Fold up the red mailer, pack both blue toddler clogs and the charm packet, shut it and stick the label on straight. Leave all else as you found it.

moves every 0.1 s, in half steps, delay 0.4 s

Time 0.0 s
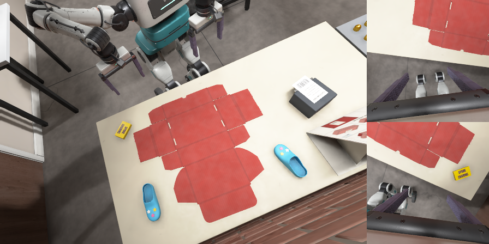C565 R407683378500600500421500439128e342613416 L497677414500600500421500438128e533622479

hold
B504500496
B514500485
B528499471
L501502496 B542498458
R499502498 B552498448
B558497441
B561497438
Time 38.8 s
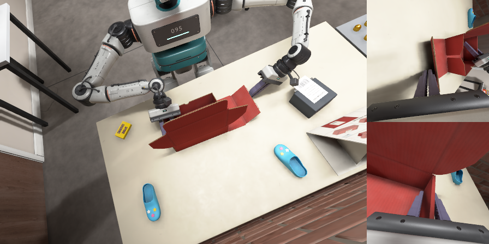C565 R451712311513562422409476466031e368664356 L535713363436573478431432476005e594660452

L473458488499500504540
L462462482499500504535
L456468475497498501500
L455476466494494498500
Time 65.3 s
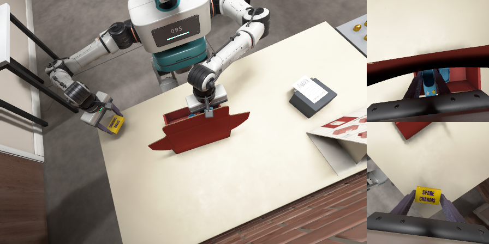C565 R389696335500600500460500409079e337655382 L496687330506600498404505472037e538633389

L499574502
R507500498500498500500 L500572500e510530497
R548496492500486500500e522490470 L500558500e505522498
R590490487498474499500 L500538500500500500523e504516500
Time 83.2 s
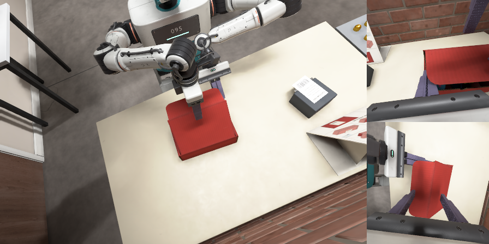C565 R482662331500600500528500404084e418621360 L509688340523563426406496467002e564628406

L498498499
L492504516
L488510532501500503491
L501510530508504512500
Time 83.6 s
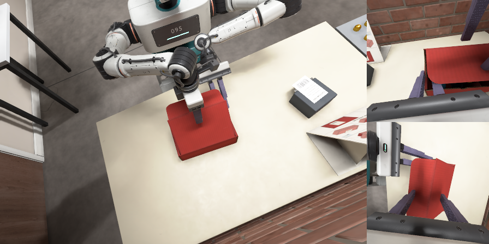C565 R482669331500600500530500404084e416625358 L509688340524563426406496466019e564628406

L522506515516508519480
L526508505516508519500
L519514501513506516500
L507526498
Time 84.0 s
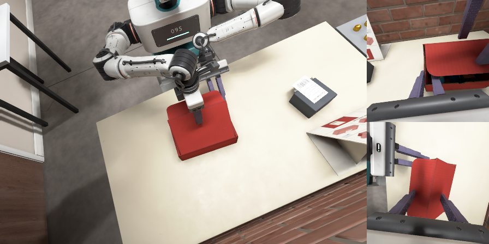C565 R482670331500600500530500404084e416625357 L507690344522564426406495467020e563628405

L501530498
L496522500500502500500
hold
hold
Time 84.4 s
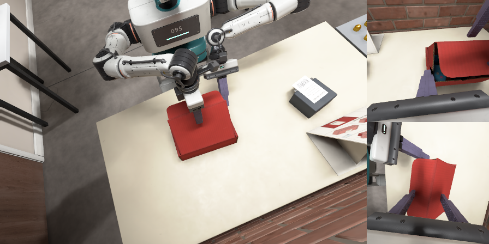C565 R482670331500600500530500404084e415625357 L512692345510573433405486470000e575632415

hold
hold
R501502496
R501504496
hold
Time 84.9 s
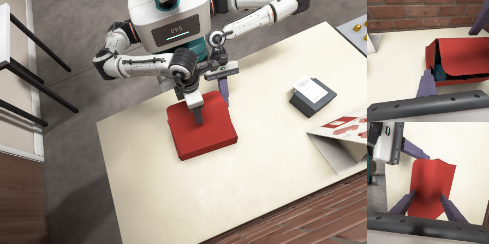C565 R482670331500600500530500404084e415625357 L512693345510572431405485471000e576634415

hold
hold
R501516492500500500497e498500499
R500530487500502500488
R499536491
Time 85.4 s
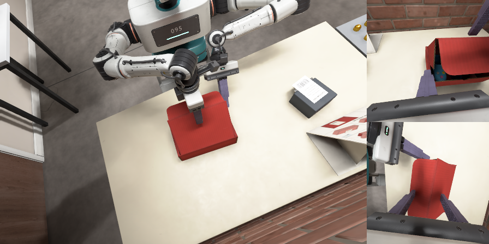C565 R482670331500600500530500404084e416625357 L512693345510572431405485471000e576634415

R500536494500500500469
R500532494
R501530496498500499500
R500532494490500498500 L499518502506500500500
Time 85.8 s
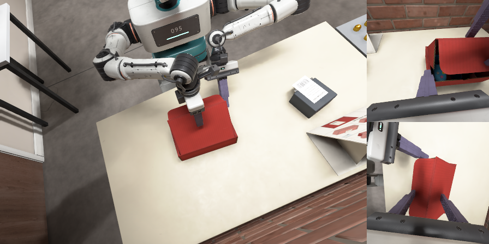C565 R482674329500600500529500404084e415626357 L512693345510572431405485471000e576634415

R499528497481500495497
R497528501477500493500
R499528504475500493500
R499530504475500493500e461494500
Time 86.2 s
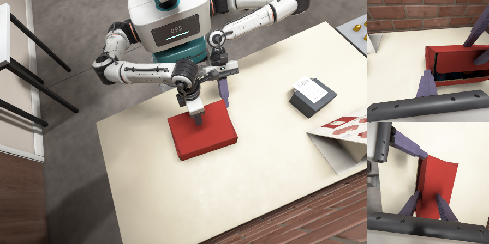C565 R482680329501600498529498404054e413629356 L512693345510572431405485472000e576635415

R498530506479500492515
R496522509489500496500
R496516511500500500527
R495514513506500502500
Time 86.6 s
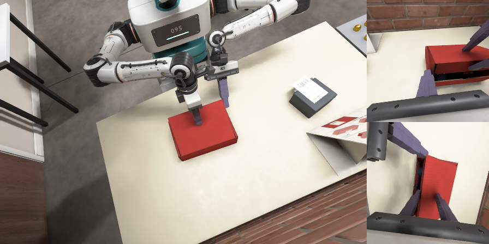C565 R482685331506598480528479406052e405629354 L512693345510572432405485471000e576634415

R495512513507500503500
R494516515517500506500
R497522514529500509500
R498524510536500511500
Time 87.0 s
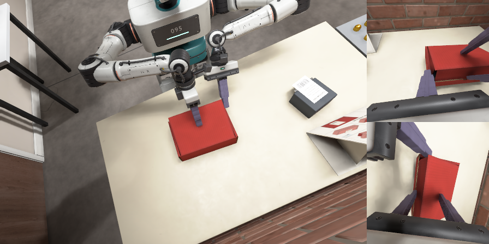C565 R481689333508596473528472408080e401629354 L512693345510572432405485471000e576634415

R498518512534500511500
R491500535521500506500
R484486560e482486504
R481494561e473484505 Le497498497
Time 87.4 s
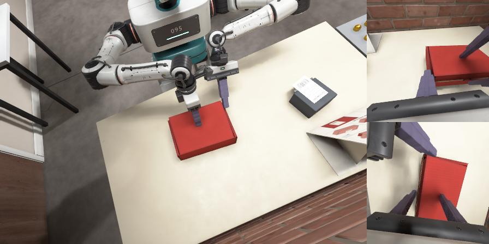C565 R480692336504599487528487405080e402631354 L512693345510572432405485471000e576634415

R486518550
R491538529
R498544510
R500530500
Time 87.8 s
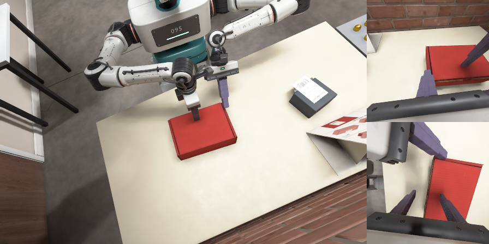C565 R477691345500600499528499404080e404633353 L512693345509572432405485471000e576634415

hold
hold
R500496500 L499478502
R500470500 L499444502
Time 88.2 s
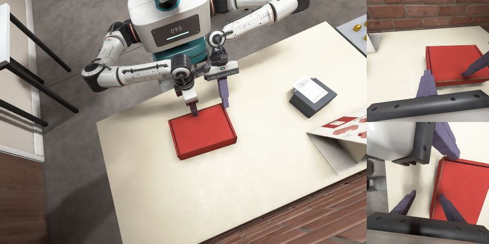C565 R476696350501600498528498404079e401634353 L512693345510572432405485471000e576634415

R500444500 L500446500
R499438502e507468511 L499478502
R501462498
hold
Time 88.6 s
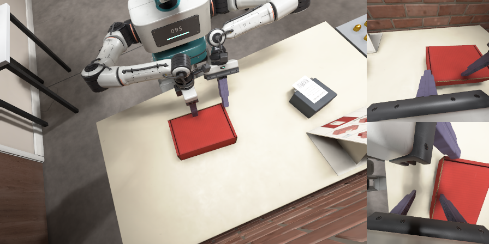C565 R476695350500600499528499404080e401634353 L512690345509573433405486471000e575633415

hold
hold
hold
hold
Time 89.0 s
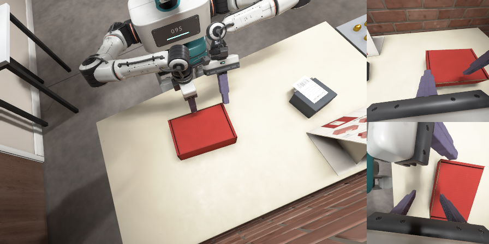C565 R476685350500600500528500404080e401629355 L512685345510574433405486471000e575630417

R499500502 L501502498
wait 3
B498500505
B493500517
B489500530
R503500503 L503500503 B488500533
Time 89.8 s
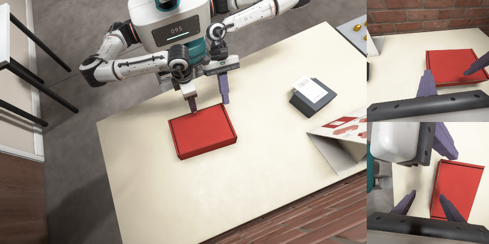C565 R476685350500600500528500404080e402629355 L512685345510574433405486471000e575630416

B491500523
hold
R496500498 L496500498
hold
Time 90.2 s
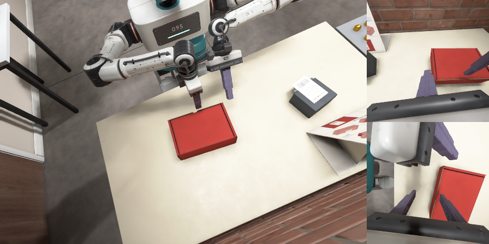C565 R481685355500600500534500406080e406629355 L517685352514574434407486465000e576630425

R500500500 L500500500
hold
hold
R475498450500502500487 L536506513507514481510
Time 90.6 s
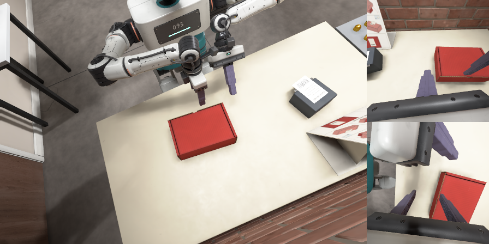C565 R483685357500600500537500407080e409629355 L520685355515574434408486463000e577630432

R451494403500506500474 L572510526512526461513
R441494383500508500500 L585512532513532453500
R440496385500506500466e466510497 L585514532516532452520e530504559
R440496385500506500500e476506500 L586514532516532452500e525506559
R440494385499506502487e487506498 L586512530514532451506e523512562
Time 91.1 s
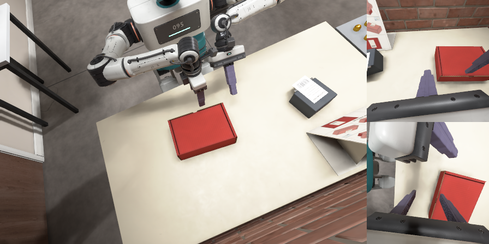C565 R482685353500600500536500407080e407629354 L523686356517574435406492466000e578630434

R442494384497506501500e501506498 L586512530514532451500
R447496393497506501500 L585514532516530452507
R466498433 L585512532516530452500
R489500477497502501500 L586512530515532454506
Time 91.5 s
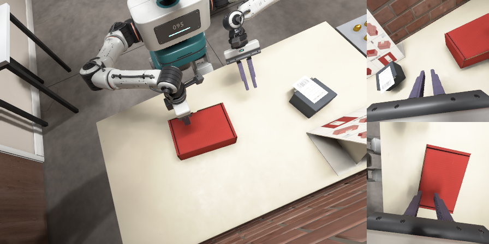C565 R469684328500600501531501405040e400632353 L541689363527573438404528491020e585632447

L585512532513532453500
R502498501 L585514532514532451507
L585514532516532452500
L579512529514528456500
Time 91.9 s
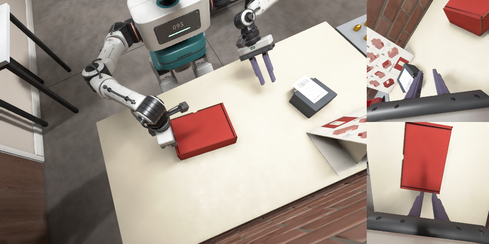C565 R458683307500600501528501404027e401634353 L560692370538568438421559517033e590638462

L549508519509518471500
hold
hold
L500498500
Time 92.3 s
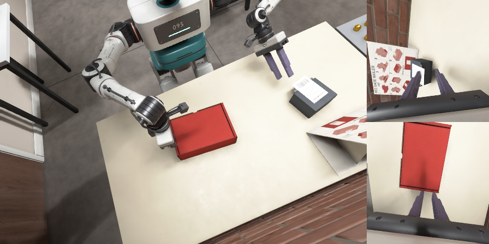C565 R458683307500600500527500404027e401633353 L578694376545561435453578541046e591650482

hold
L500500500
L503500495
L516502476
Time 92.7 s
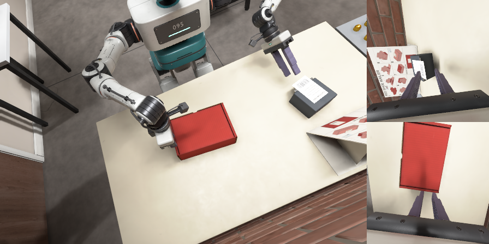C565 R458683307500600500527500404027e401633353 L585695379547558433467582547046e590655489

L530502457500500500496
L531502453
L524498463498500499475
L514494480
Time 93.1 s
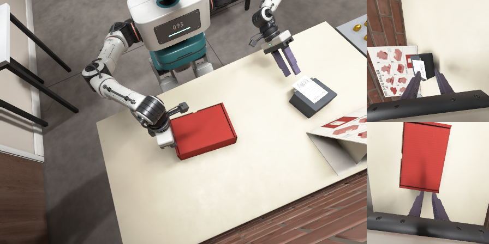C565 R458683307500600500527500404027e401633353 L585695379547558433467582547046e590655489

L505494494500500500460
L500494500500502500468
L500494500
hold
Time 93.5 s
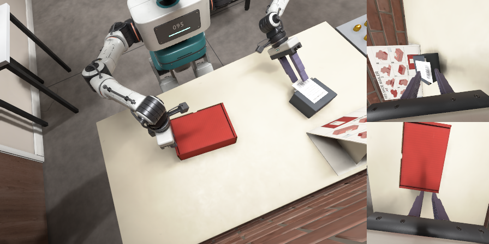C565 R458683307500600500527500404027e401633353 L591696370547557433467582547046e591652482

hold
hold
L498498504
L498484504
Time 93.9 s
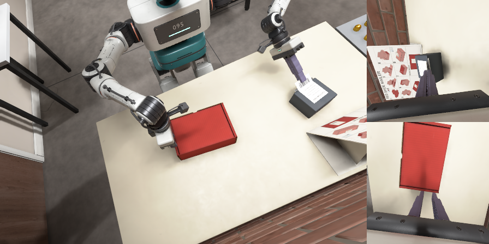C565 R458683307500600500527500404027e401633353 L592694369547557433467582547000e591651482

L496466505
L496444503500500500500
L495432502
L476428495e500468482
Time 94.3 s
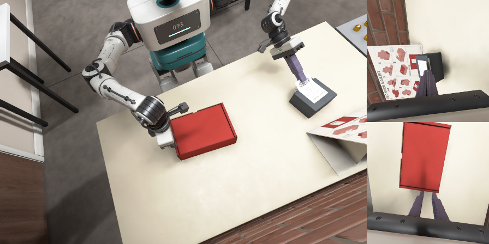C565 R458683307500600500527500404027e401633353 L592694369547557433467582547000e591651482

L451434486500504500500e498452468
L418458472500508500500
L391484459500510500500
L379498451500510500500
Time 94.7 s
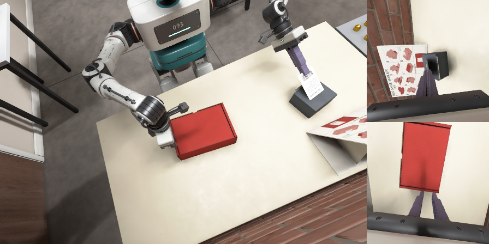C565 R458683307500600500527500404027e401633353 L590681369547557433467582547000e591650483

L377500450500510500500e469434392
L378500453500510500500e459438392
L378498453500512500500e451448394
L378498453500512500500e441458396
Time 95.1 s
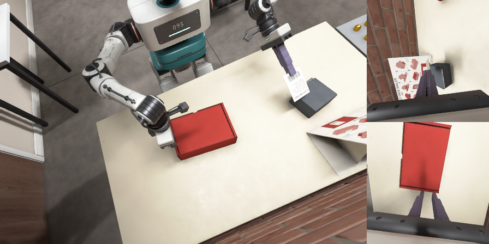C565 R458683307500600500527500404027e401633353 L571673362543557430470582549000e590638470

L379498451500512500500e432464401
L377498450499512502500e425470407
L377500452499512502500e422478414
L378498453500512500500e416486420
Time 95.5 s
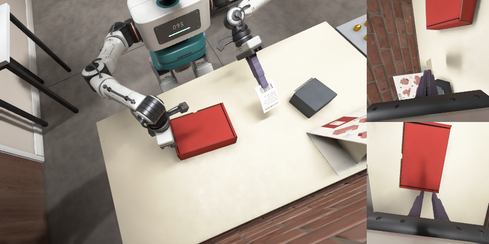C565 R458683307500600500527500404027e401633353 L544673352538557427474582551000e581625446

L378498453500512500500e413492427
L378498453499512502500e411498435
L378498453499512502500e410502443
L378500453500512500500e406506451
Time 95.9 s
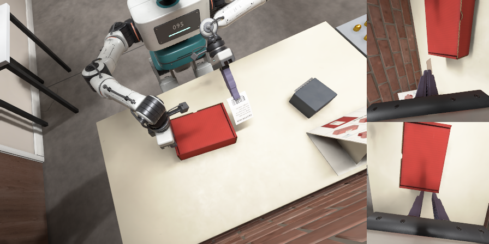C565 R458683307500600500527500404027e401633353 L518673341532557425478582553000e565618425

L386498455500512500500e411508460
L430498471
L477498491
L500498500497502501500
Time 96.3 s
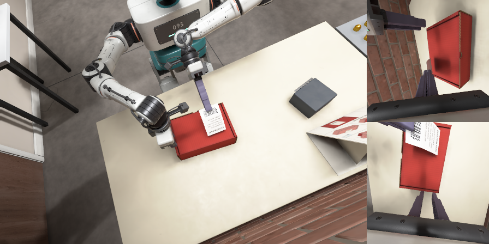C565 R458683307500600500527500404027e401633353 L491673331526558423482582555000e545617411

L503498499
hold
hold
hold
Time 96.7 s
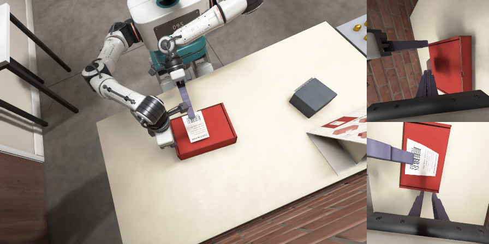C565 R458683307500600500527500404027e401633353 L478673326523558422484582556000e532618405

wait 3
L500520500
L499540502
L496548513
R507500503 L493544523
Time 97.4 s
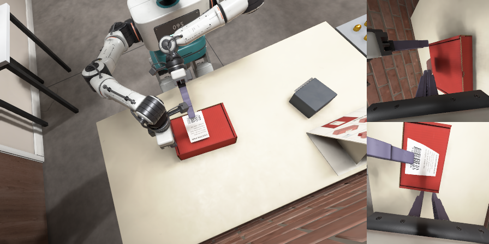C565 R458683307500600500527500404027e401633353 L479672326522557421484582555000e532618405

R550502521 L493542523
R593506542 L497542516
R602518546e568500506 L499542511
R586530539e557506505 L498536508
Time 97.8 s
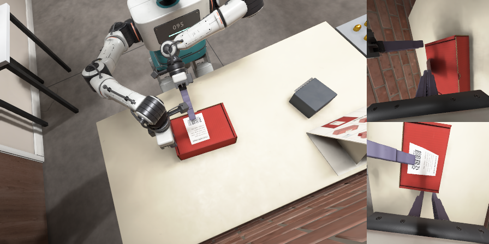C565 R458683307500600500527500404027e401633353 L478679327522557421484582555000e532621403

R552544525e531516499 L497522505
R523554511e505524494
R505548503e492520494
R500534500 L500500500502502501516
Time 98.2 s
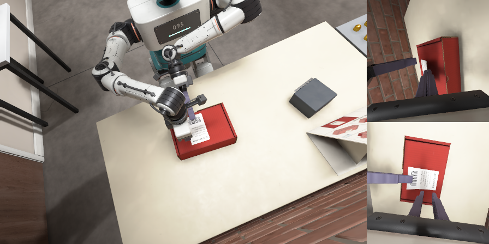C565 R474685314500600500527500404027e412634353 L477688331522557421484582555000e531625401

R500518500 L500496500
L500494500500500500500
R500518500
L499492502498500499517
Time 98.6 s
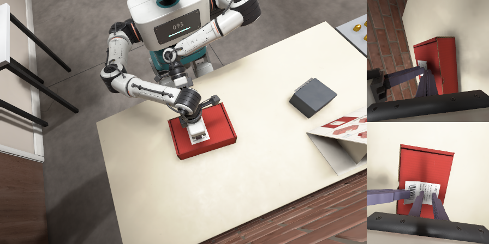C565 R481695317500600500527500404027e416637353 L477691332522557421484582555000e530626400

L495494515504500500500
R500514500 L492494527510500503500e501486507
R500498504 L492494531512500503500e503484508
R496480513 L500492533512500503514
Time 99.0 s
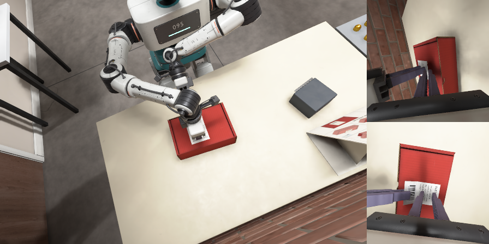C565 R481695317500600500527500404027e415638353 L477691331522558421484582556016e531626401

R491474529 L540484532512504508500
R488484543 L582474533513506511513
R491506538 L603472529514508513500
R493518523 L605472530516508512513
